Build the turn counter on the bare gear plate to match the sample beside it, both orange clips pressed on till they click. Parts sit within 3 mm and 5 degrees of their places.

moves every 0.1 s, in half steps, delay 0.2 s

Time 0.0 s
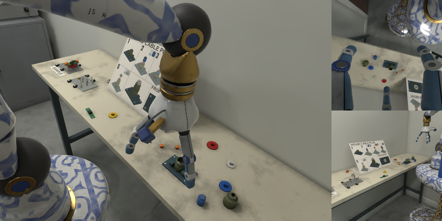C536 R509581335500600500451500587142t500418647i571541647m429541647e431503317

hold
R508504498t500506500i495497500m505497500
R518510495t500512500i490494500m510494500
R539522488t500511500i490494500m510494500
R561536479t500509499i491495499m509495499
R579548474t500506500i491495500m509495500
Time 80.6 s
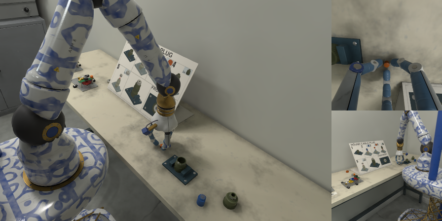C536 R508642400500600500467500594023t500480647i517510647m483510646e459515390

hold
Rt500503500i498499500m502499500
Rt500505500i496498500m504498500
Rt500505500i496498500
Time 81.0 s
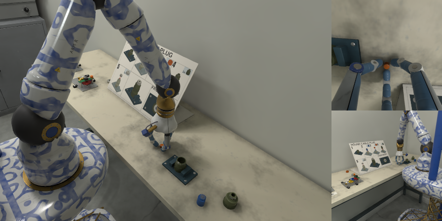C536 R508643400500600500467500594023t500481647i517509646m483509646e460516390

Rt500505500i496498500m504498500
Rt500505500i496498500m504498500
Rt500505500i496498500m504498500
Rt500501499i498499499m502499499
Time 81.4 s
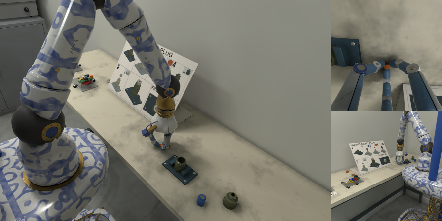C536 R508643400500600500467500594013t500487647i513507647m487507647e460516390

Rt500503498i495498497m504497497
R500500500m505497497
R498488502500498500500i496498498m504498498
R490476508500496500500
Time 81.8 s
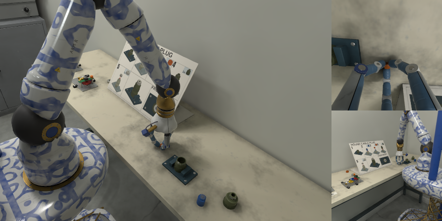C536 R508643400500600500467500594011t500488647i512507646m488507646e460516390

R469468525500492500500
R446466546500488500500
R423466567500486500500
R408468580500484502500
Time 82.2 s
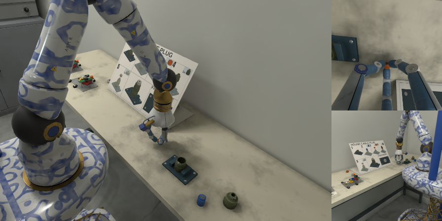C536 R504638403500600500463500593011t500488647i512507646m488507646e456513388

R400472586500484502500
R398474585500484502500e446490500
R396476589500484500500
R398478589500482500500
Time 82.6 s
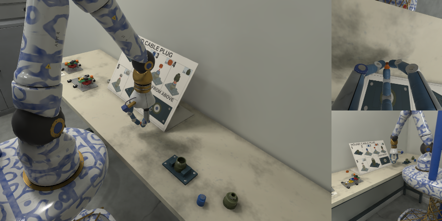C536 R482631422500600500452500588011t500488647i512507646m488507646e440508386

R400480588502482502500
R398480589502480502500
R398480589500478502500
R400482592500478502500
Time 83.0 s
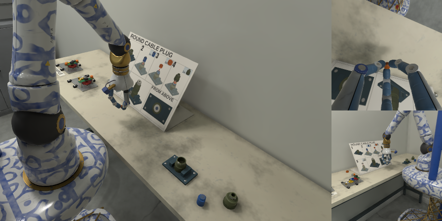C536 R463627438501600500442500582011t500488647i512507646m488507646e434508387

R400486594502476502500
R398488593502476502500e462524544
R398492591502474502500e460530548
R398498591502474502500e462536552
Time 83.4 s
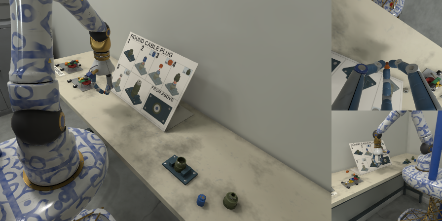C536 R441624457501600499429501571011t500488647i512507646m488507646e427511393

R400504592502476502500e463542558
R400508592502476502500
R406516586502476502500
R421524572502478500500
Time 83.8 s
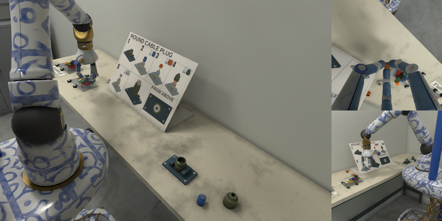C536 R419623476500600499418500557011t500488647i512507646m488507646e419518404

R448528550502484500500
R473528527502488502500
R491516512
R500506504
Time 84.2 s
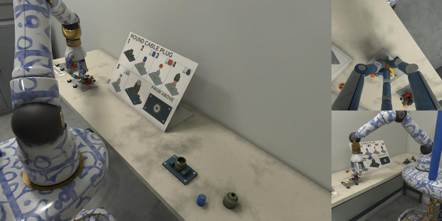C536 R404628489501600499411501545011t500488647i512507646m488507646e412530416

hold
Ri497497498m505499498
hold
hold
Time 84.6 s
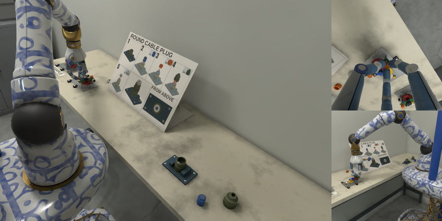C536 R404630490500600500410500543011t500488647i512507646m488507646e412531417

R502502500502500498500
R504504500
R502506500i496499498m503497498
R502506500
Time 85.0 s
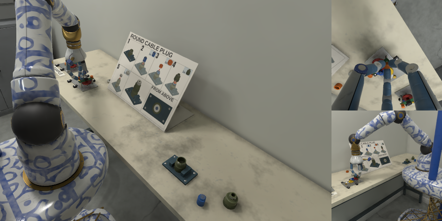C536 R404630490500600501410500543011t500488647i512506646m489508646e412531417

R500508500
R500508500
R500508500
R500506500
